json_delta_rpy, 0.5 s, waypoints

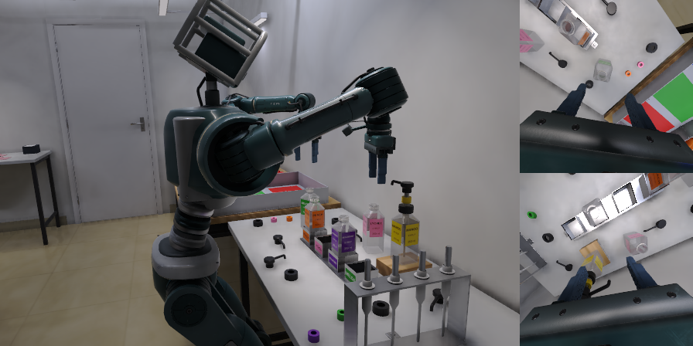R 480 -68 273, 0 0 -100, 25 97 0, 70. L 411 299 272, 1 1 -100, -47 88 0, 70. Base. Camera -115 -1010 524, 25 95 -21, 96 -26 -4

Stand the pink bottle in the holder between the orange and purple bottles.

{"right": {"position": {"x": -2.3, "y": 0.1, "z": 1.3}, "rotation": {"roll": 0.0, "pitch": -0.2, "yaw": 0.0}}, "left": {"position": {"x": -2.1, "y": 0.0, "z": 1.1}, "rotation": {"roll": 0.0, "pitch": -0.2, "yaw": 0.0}}, "base": {"forward": 14.6, "left": -0.3, "turn_left": 0.1}}
